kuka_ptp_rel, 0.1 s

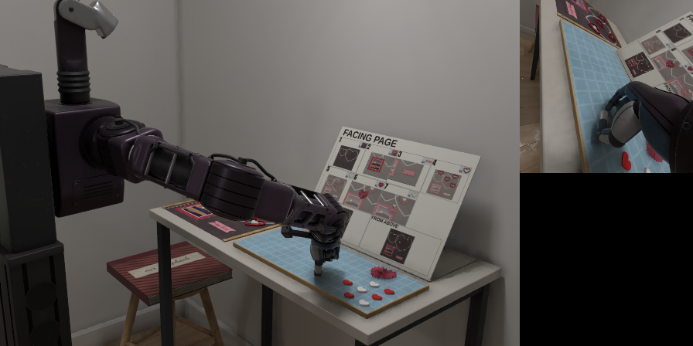R joints 103 93 -125 99 116 -39 -51, 394 -398 17, 1 1 -100, 78 63 2, 9, tips 14 24 91, 15 53 92, 5 38 54, -9 35 48, -18 35 44. Torso joints 598. Base. Camera -481 -1122 564, 67 69 -27, 72 -69 1

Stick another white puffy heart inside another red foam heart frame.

PTP_REL {A1 -0.33, A2 -0.66, A3 0.08, A4 0.87, A5 -1.20, A6 0.87, A7 1.91}
GRIP(0.0)
